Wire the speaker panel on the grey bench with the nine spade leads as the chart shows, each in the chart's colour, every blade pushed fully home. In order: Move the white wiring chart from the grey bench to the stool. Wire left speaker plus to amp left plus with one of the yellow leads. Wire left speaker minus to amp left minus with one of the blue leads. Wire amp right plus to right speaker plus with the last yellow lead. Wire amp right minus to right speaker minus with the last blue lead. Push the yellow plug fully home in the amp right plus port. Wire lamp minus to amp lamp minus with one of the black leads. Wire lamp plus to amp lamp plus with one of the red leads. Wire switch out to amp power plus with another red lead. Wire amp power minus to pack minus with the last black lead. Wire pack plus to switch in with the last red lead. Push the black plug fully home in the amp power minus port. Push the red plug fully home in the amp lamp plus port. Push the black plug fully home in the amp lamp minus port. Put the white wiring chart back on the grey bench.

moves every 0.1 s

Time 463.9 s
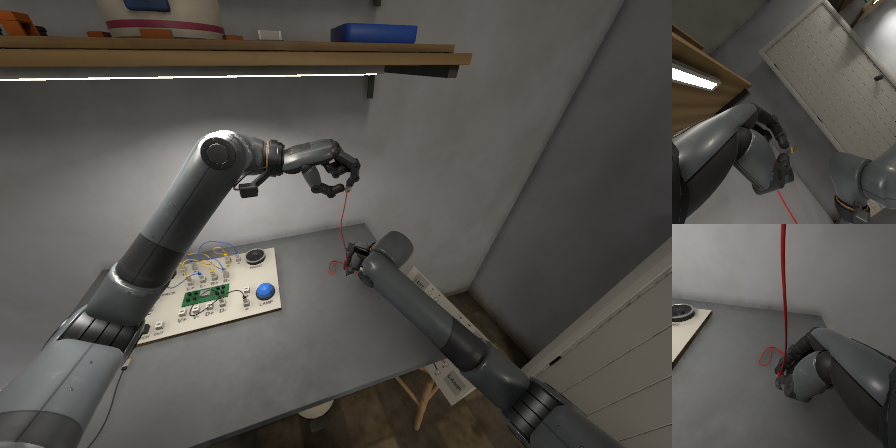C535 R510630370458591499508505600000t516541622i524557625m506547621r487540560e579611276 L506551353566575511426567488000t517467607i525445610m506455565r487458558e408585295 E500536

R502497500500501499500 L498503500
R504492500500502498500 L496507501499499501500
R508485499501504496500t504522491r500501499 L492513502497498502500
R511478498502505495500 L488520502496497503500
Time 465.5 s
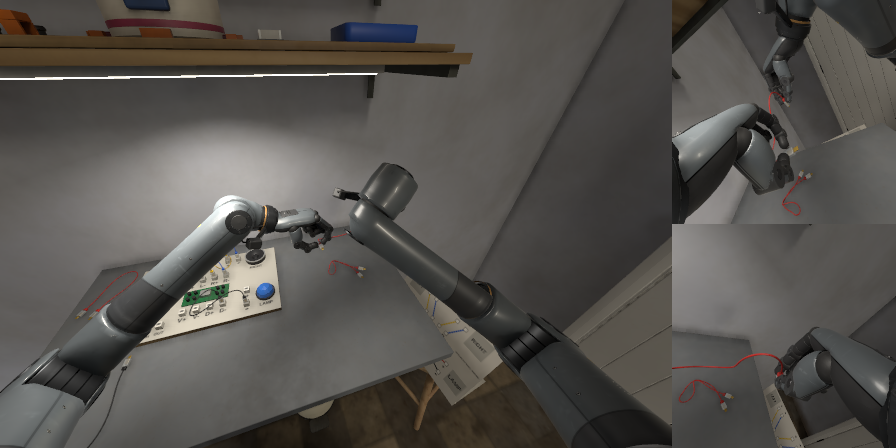C535 R527581369502597523540478589000t516541623i524557625m506546622r486543556e578592295 L492597360545589503422541453000t517467607i525445610m506455565r487458558e400594281 E500536

R491467499503507492500e492466522 L514531504494495504500
R490471499503505493500e518434522 L513527504495495504500
R493474499503505493500e527418517 L512525504496495504500
R498474499503506494500e516422510 L512524503497496504500
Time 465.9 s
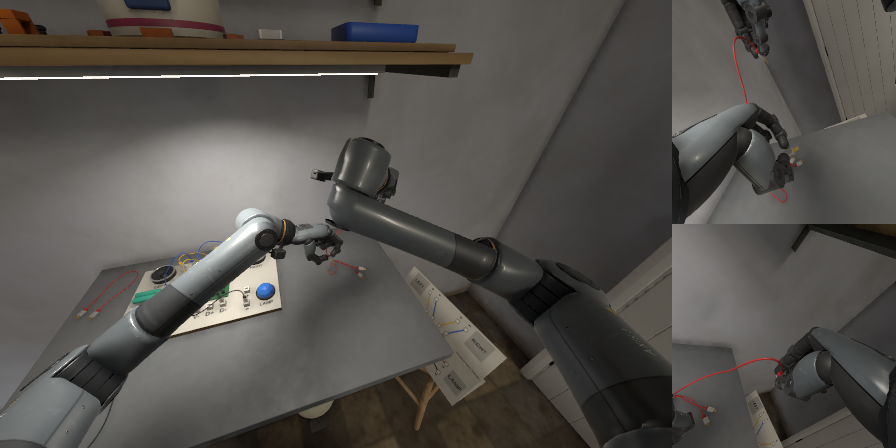C535 R524570369514595527545469584000t516541623i524557625m506546622r486543556e582568304 L496608361540592499423533445000t517467607i525445610m506455565r487458558e404597283 E500536

R497475499502506495500e505434505 L511523503496496503500
R496481499501505496500e498452502 L508518503497497502500
R496487500501503497500e498470500 L505512502498498502500
Re498487500 L502506501
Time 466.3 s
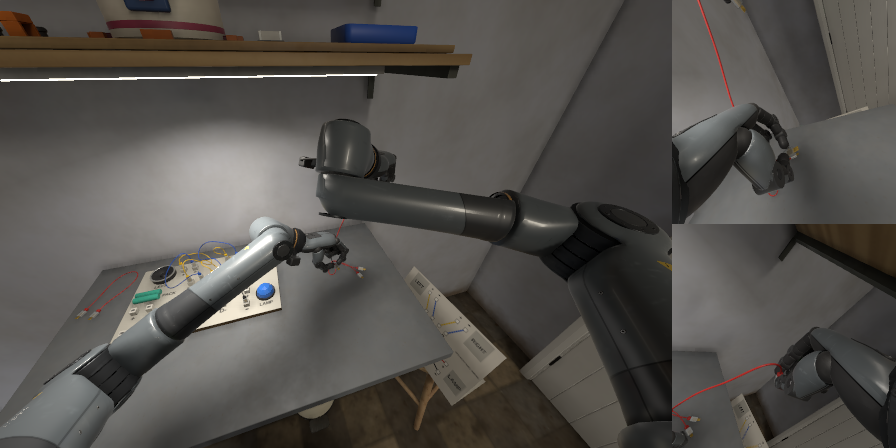C535 R523560369524593529549463579000t516541623i524557625m506546622r486543556e582546305 L501618363536593496425526439000t517467607i525445610m506455565r487458558e408599284 E500536

hold
hold
hold
hold
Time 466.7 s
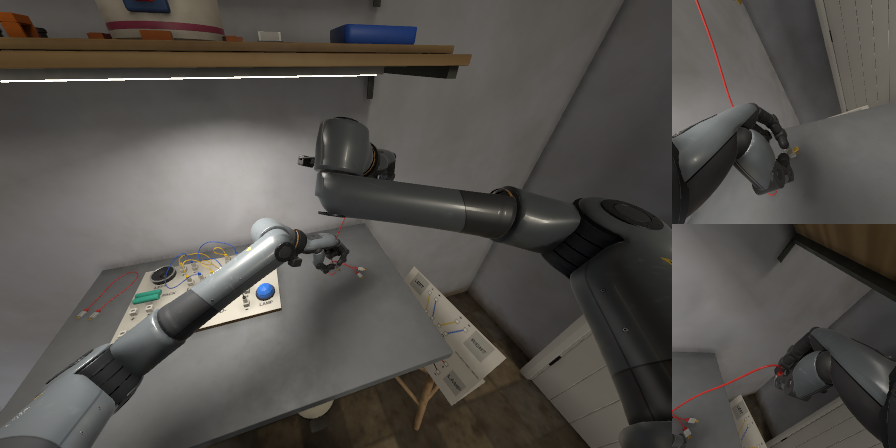C535 R523560369524593529549463579000t516541623i524557625m506546622r486543556e582546305 L501618363535593496425526439000t517467607i525445610m506455565r487458558e407599284 E500536

Lt500496499
Lt500499503i500500503m500502504
Lt500509511i501483514m500501523r500500502
Lt499529516i503460516m500477550r500501505
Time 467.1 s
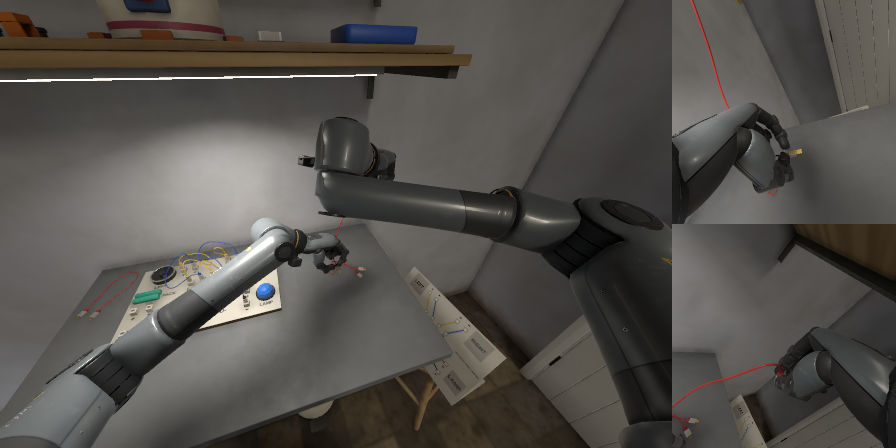C535 R523560369524593529549463579000t516541623i524557625m506546622r486543556e582546305 L501618363536593496425526439000t517466609i525445612m506457568r487458558e408599284 E500536

Lt500542511i504456509m500451551r500501505
Lm500440533r500501506
Lt501520498m500464510r500501505
Li501494498m500482500
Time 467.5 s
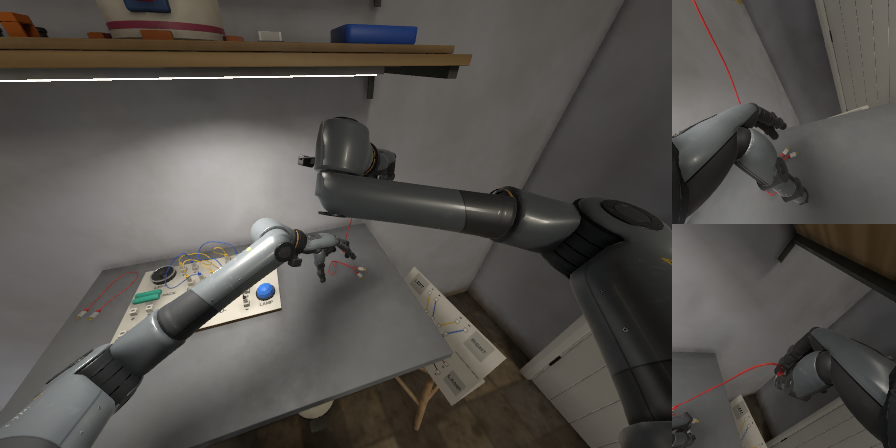C535 R523560369524593529549463579000t516541623i524557625m506546622r486543556e582546305 L501618363536593496425526439089t517507623i529399625m506405625r487459564e408599284 E500536

Ri498480491m500492495 Lm500491499
hold
Lm500497500
hold
